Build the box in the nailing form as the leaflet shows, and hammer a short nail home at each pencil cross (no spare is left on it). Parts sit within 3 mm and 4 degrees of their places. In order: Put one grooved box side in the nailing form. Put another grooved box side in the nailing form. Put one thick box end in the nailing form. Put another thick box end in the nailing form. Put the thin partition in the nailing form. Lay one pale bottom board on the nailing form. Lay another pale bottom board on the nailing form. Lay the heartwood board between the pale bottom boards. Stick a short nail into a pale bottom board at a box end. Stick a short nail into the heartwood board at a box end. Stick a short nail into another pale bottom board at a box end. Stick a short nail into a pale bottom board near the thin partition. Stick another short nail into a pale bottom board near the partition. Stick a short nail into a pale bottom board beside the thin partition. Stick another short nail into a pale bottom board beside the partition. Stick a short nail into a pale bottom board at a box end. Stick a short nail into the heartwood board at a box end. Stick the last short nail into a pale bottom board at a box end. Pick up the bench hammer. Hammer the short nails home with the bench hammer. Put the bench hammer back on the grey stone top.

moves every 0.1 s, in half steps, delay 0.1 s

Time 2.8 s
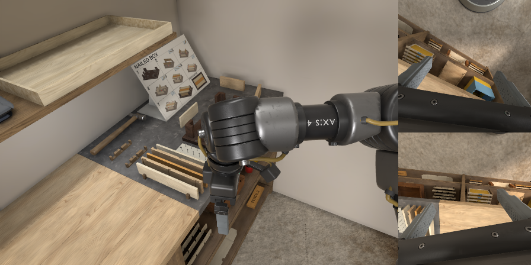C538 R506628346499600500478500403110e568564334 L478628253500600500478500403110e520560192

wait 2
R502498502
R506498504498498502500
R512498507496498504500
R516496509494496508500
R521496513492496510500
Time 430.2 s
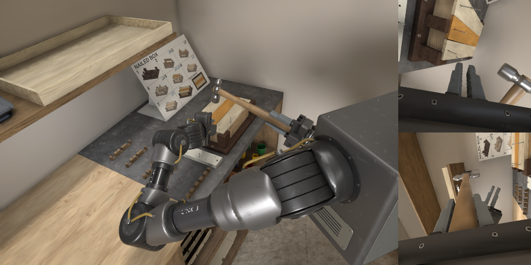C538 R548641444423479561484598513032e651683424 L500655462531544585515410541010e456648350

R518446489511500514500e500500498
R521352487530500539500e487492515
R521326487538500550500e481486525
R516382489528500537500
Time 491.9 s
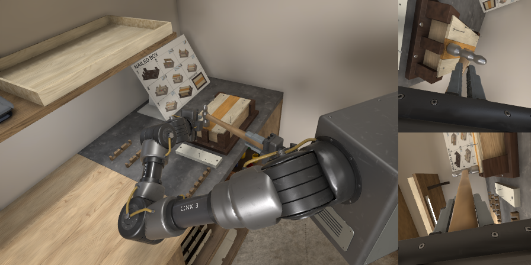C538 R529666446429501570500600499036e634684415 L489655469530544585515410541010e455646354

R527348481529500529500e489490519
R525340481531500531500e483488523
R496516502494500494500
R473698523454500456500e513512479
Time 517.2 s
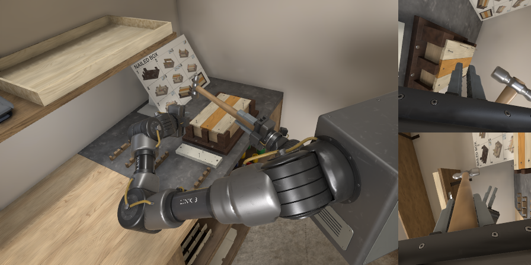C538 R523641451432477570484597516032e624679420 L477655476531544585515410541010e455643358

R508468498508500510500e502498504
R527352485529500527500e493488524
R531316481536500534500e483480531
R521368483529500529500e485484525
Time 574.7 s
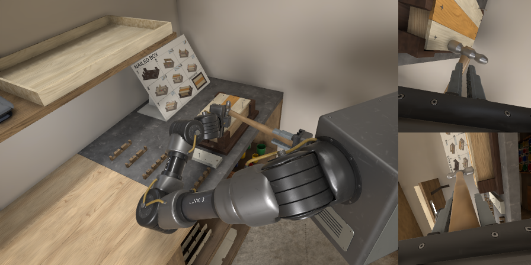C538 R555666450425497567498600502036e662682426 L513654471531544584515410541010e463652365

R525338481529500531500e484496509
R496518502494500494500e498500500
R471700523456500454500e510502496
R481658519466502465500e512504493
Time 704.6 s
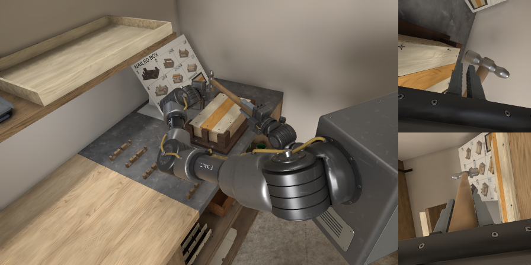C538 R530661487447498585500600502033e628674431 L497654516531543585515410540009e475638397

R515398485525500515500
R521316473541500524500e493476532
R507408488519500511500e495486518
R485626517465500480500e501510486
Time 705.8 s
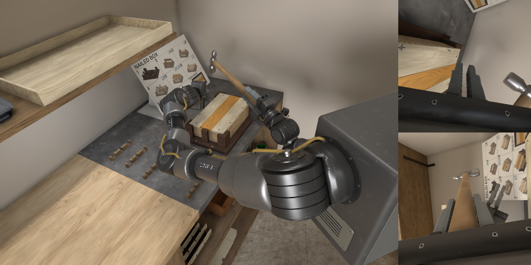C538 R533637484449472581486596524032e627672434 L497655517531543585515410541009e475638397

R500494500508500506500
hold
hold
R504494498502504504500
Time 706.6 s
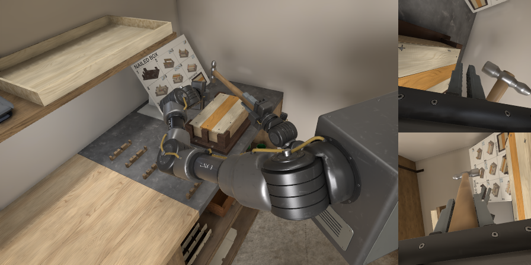C538 R531653486449491586495600508032e626673431 L497655517531543585515410541009e475638397

R510460494516502509500e502494510
R521348479535500520500
R519338479537500522500
R496516502492500496500
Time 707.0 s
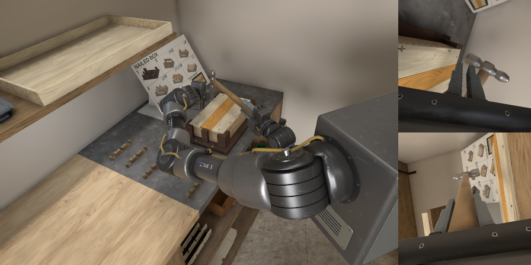C538 R532649485450483585491598515032e626674430 L497655517531543584515410541009e475638397

R477694523446500466500e499518470
R485658519459500474500e503516480
R508464498512500507500e503494512
R521350481533500521500e499482530
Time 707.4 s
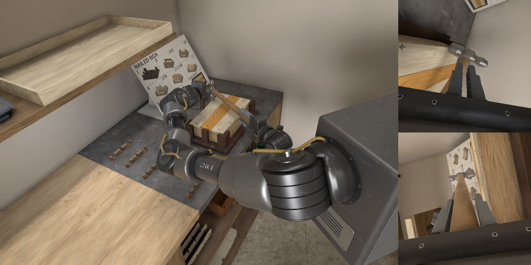C538 R530664487449495586498600504032e626675428 L497655517531543585515410541009e475638397

R519340479535500522500
R496516500492500494500
R477696523446500466500e501520470
R485658519459500476500e503516478
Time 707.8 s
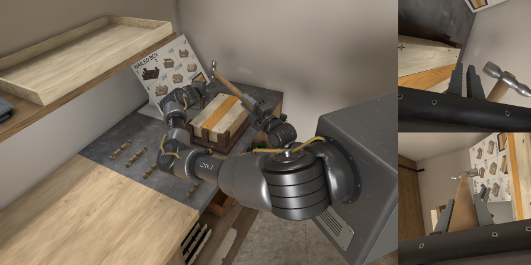C538 R531652486450488586494599510032e626673431 L497654517531543585515410540009e475638397

R506468498510500508500
R521350481535500520500
R519338479535500522500
R496516500492500496500e498498500
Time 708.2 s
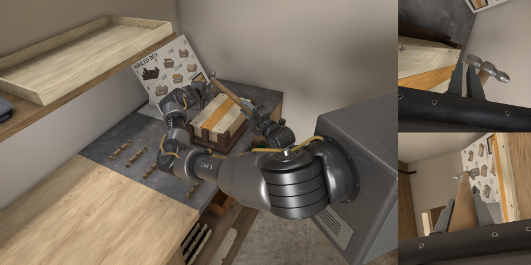C538 R532649485450482585491598515032e626674430 L497655517531543584515410541009e475638397

R477696523446500466500e499516474
R487656521461500474500
R508464498512500507500
R521350479533500521500
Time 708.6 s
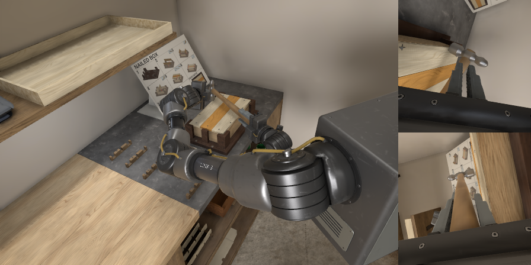C538 R530664487449495586498600504033e626675428 L497655517531543585515410541009e475638397

R519338479535500522500e491476530
R496520500492500494500e496498500
R477698523446500466500e499518472
R485658519461500476500e503518476
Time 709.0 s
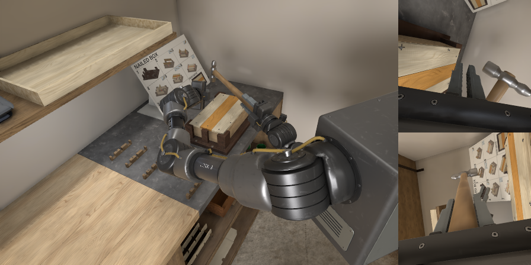C538 R531653485449489585494599510032e626672432 L497654517531543585515410540009e475637397

R506462496512500509500e500496506
R521350481531500519500e499482528
R519340479535500522500e493478530
R498518502492500494500e498500498
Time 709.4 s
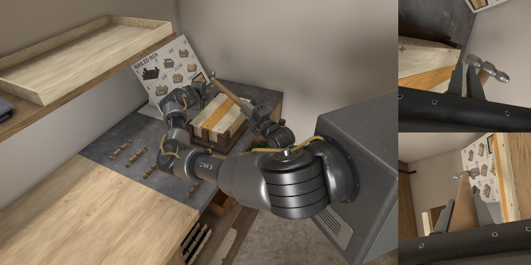C538 R532648485450483585491598515032e626674430 L497655517531543584515410541009e475638397

R477698523447500468500e501520470
R485656519459500476500
R506466496512500507500
R521352481533500519500
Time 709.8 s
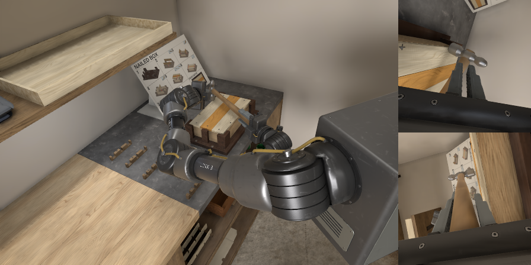C538 R529664487449495586497600504033e626675428 L497655517531543585515410541009e475638397

R523316477541500526500e492472536
R517364479533500523500e491476528
R507436488519500511500
hold
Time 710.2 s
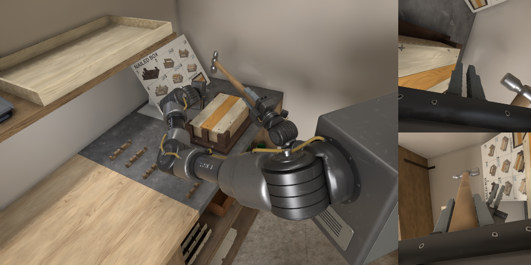C538 R533637483451472583485596524032e625671434 L497655517531543585515410541009e475638397

hold
hold
R483646523465498478500
R474764539432498457500e514530463
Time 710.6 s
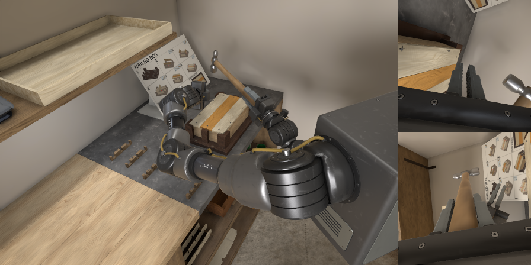C538 R533638483451473583485596523032e625671434 L497655517531543585515410541009e475638397

R489686527453498470500e515522479
R510462498510500508500e505494514
R521350479533500519500
R517340479535500520500
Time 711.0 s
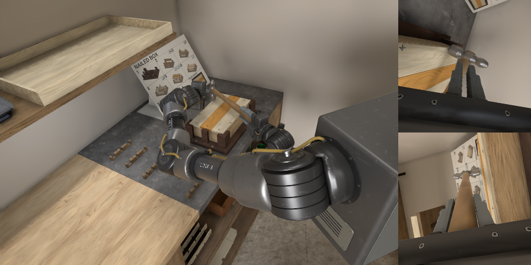C538 R531659487448491585495600508032e628674430 L497655517531543585515410541009e475638397

R496516502492500494500e498500498
R479696523447500468500e501518470
R487658519459502476500e503518476
R506466496510500508500
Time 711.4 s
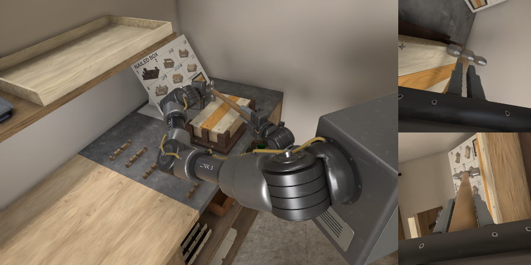C538 R530661487448497585499600502032e627674431 L497655517531543585515410540009e475638397

R519348481535500520500
R519340479537500522500
R498514500494500496500e498498500
R479698523446500466500e501518474
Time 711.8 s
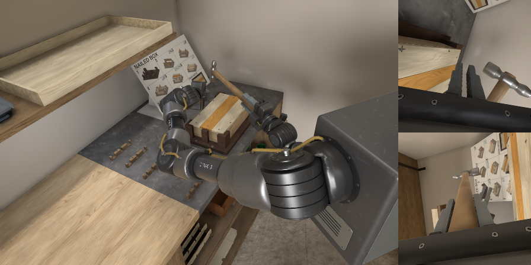C538 R532643485449477583488597519032e627672433 L497655517531543585515410541009e475638397

R487658519459500474500e503516478
R506466498510500508500e500496504
R519350481533500521500e497480528
R517340479535500522500e491476530
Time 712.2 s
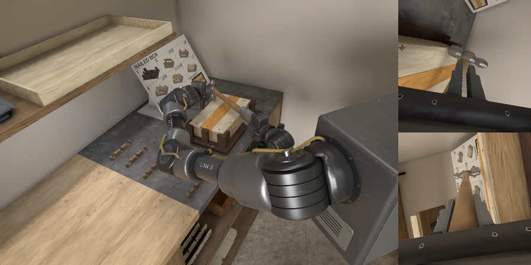C538 R531659487448491585496600508032e627674431 L497655517531543585515410541009e475638397

R496518500492500494500e498500498
R479696523446500466500e501520470
R487660519459500474500e505520476
R506466498510500508500e500496506
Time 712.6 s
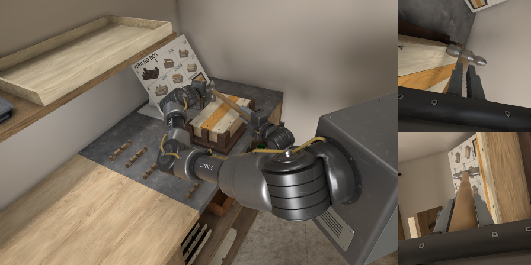C538 R529665487448499585499600500035e627673431 L497655517531543585515410541009e475638397

R519350481533500519500e497480528
R519340481535500522500e491476530
R498520500490500496500e498500498
R479698523447500468500e501522470
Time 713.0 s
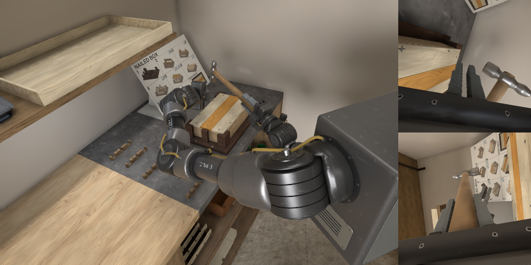C538 R532644485449478583488597519032e627671434 L497655517531543585515410541009e475638397

R485658519459500474500
R506466498512500507500
R519350479533500519500
R519340479535500522500e491476532
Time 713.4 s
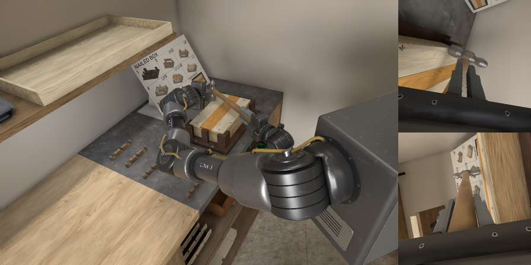C538 R531659487448491585495600508032e627674431 L497655517531543585515410541009e475638397

R498516500492500496500e496496502
R479696523447500468500e503518474
R487658521461500474500
R506468498510500506500
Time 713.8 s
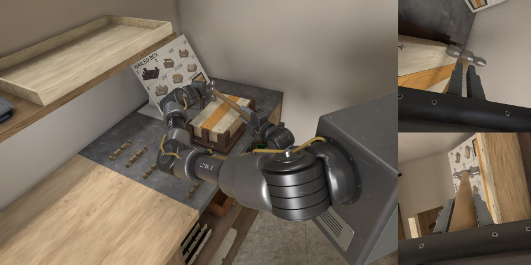C538 R529665488448500585499600499036e627673432 L497655517531543585515410541009e475638397

R519352479533500519500
R521316475541500526500e490472534
R515366479533500521500e489476529
R508440490517500511500
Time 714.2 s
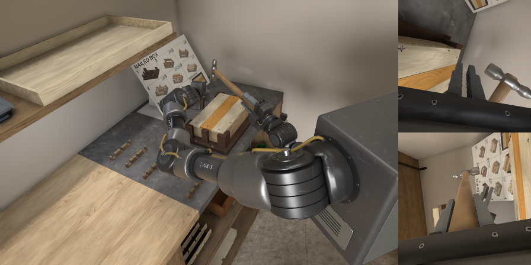C538 R533641484450475583487597522032e627671434 L497655517531543585515410541009e475638397

hold
R502496502506500504500
hold
R502494498
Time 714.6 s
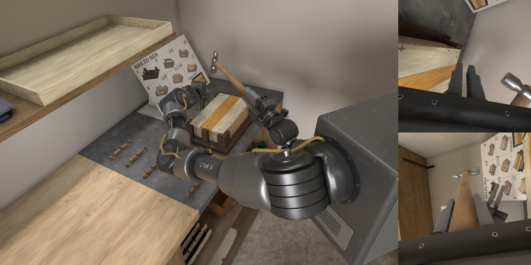C538 R533638484450472582485596523032e626670436 L497655517531543585515410541009e475638397

R500494496
R500494496506500502500
R492576508483498489500
R477722529444498464500e512530465
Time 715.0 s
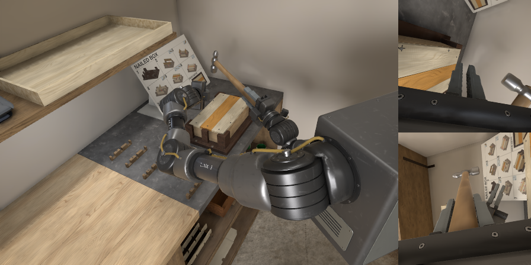C538 R533638484450473582486596524032e626670436 L497655517531543585515410541009e475638397

R481732529442500465500e510528466
R500562506490502492500
R515402483525502513500
R519322477539500524500
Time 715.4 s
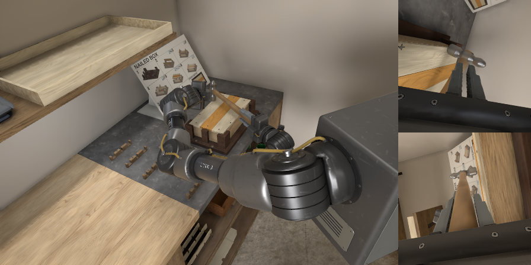C538 R531662486447493585497600506032e628674431 L497655517531543585515410541009e475638397

R508410490519500511500e493484518
R487628517463500478500e503510488
R481702525446500466500
R498564508486500493500
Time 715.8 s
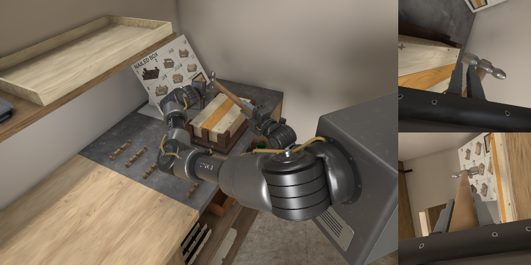C538 R530662487447498585500600502032e627672434 L497655516531543585515410540009e475638397

R513400485525500513500
R519320475541500524500e492472534
R508410490519500511500e493482520
R487624517465500480500e501510486
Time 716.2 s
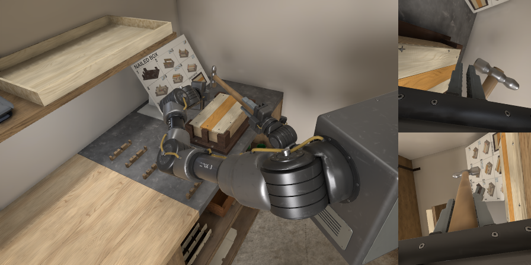C538 R532645485449478583489598519032e628672434 L497655517531543584515410541009e475638397

R483702525447500468500
R498562508486502491500
R513398485525500513500
R519316475541500524500
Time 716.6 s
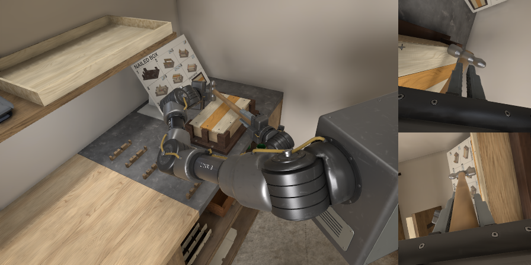C538 R531663487448493585497600506032e628674431 L497655517531543585515410541009e475638397

R509394488523500515500e494494506
R490588510473500485500
R479718527440500465500
R493610514471500483500
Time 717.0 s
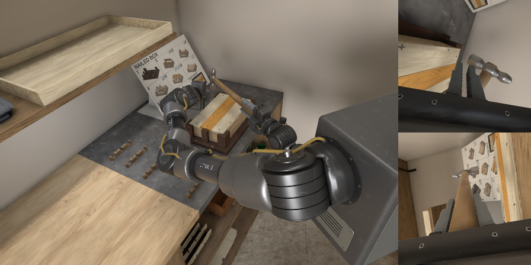C538 R531659486447495585498600504032e627673432 L497655517531543585515410540009e475638397

R510438492518500509500e501492512
R519332477541500522500e497476532
R515348479535500522500e491476530
R494538504488500493500e498502496
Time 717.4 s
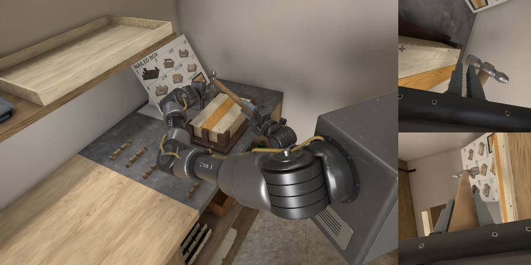C538 R532649485448482584491598516032e628674432 L497655517531543584515410541009e475638397

R479698525447500468500e505522472
R491636518465500478500
R508446494517500511500
R519338477535500520500
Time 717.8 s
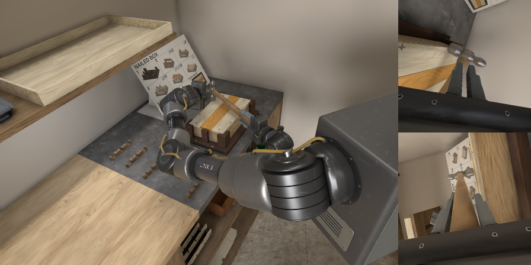C538 R530665487448495585498600505032e628675429 L497655517531543585515410541009e475638397

R515346479533500521500e491476530
R494536504486500493500e498498500
R479700525447500468500e503518474
R491640518465500478500
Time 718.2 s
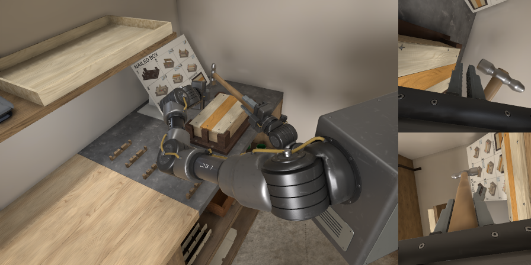C538 R531656486448491585495600508032e627672433 L497654517531543585515410540009e475638397

R508444496517500511500
R519338479535500520500
R519312475543500528500e488472535
R513372479533500521500e491476526
